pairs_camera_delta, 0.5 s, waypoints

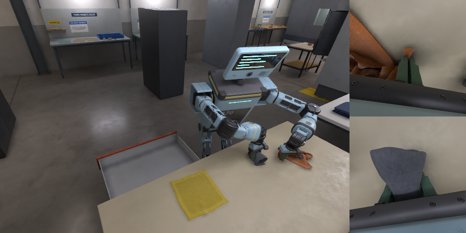R 563 289 1267, 6 93 36, -90 20 -38, 42. L 749 286 1267, -2 71 70, -100 -1 -3, 3. Base. Camera 1756, 2 -84 -54

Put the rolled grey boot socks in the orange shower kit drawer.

R: position x=-1 y=-3 z=+1 grip=-23 | L: position x=+2 y=-60 z=-46 rotation rx=-6.7 ry=-5.2 rz=-4.6 grip=-3 | base forward=+0 left=+0 turn_left=+0.0
